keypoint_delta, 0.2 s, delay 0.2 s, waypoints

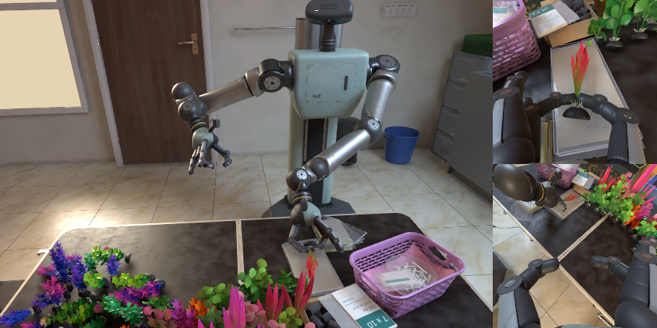R -99 470 993, 46 63 -62, -64 -26 -73, 44, tips 0 -32 129, 23 98 133, 0 30 131, -23 102 129. L 173 644 775, 9 59 -80, -97 23 7, 0, tips 0 13 129, 23 -78 145, 0 -5 130, -23 -78 145. Camera 673, -1 42 91, 100 3 0

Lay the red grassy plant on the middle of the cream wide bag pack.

R500500500503501502497499496t500500500i500505495m500500500r500500500 L500500501467509502535493498t500513500i500478486m500479500r500478487
